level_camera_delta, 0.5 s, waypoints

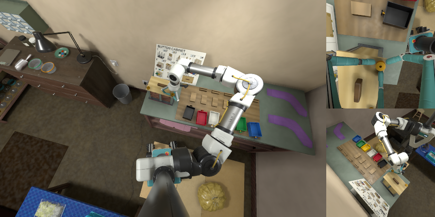R 71 869 431, 0 100 0, -61 0 -79, 32, tips 0 -22 167, 20 11 167, -19 12 167. Base. Camera 1031, 0 94 35, 100 0 0

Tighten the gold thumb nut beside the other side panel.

R500500500501354500501t500501500i500500500m500500500 B500500500
